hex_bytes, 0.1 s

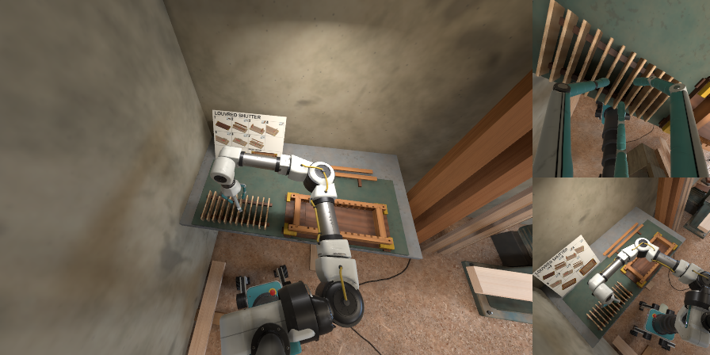R -143 880 370, 6 100 -1, 99 -6 -14, 53, tips 0 -33 200, 29 17 199, -29 17 200. Base. Camera 997, 0 86 50, 100 0 0

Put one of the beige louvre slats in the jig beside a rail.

7F06997E67EA7ED7FFB1F800800800800800800800800800800800800
